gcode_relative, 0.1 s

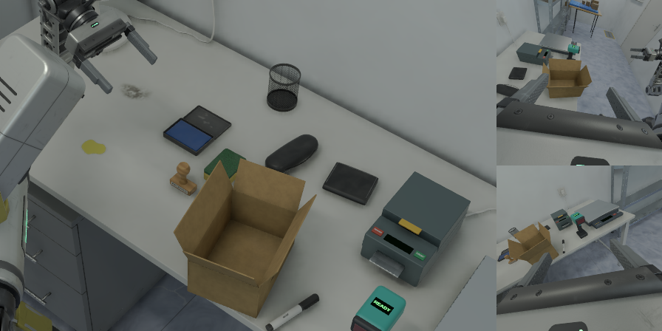R 361 -320 1078, 86 40 -33, 40 -91 -5, 110. L 309 289 1204, 61 -68 -40, -74 -67 1, 110. Camera 299 -948 2250, 14 67 -73, 99 -14 6

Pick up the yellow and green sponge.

T2 G91 G1 X15.8 Y10.2 Z-14.2 A0.7 B0.7 C0.3 S110.0
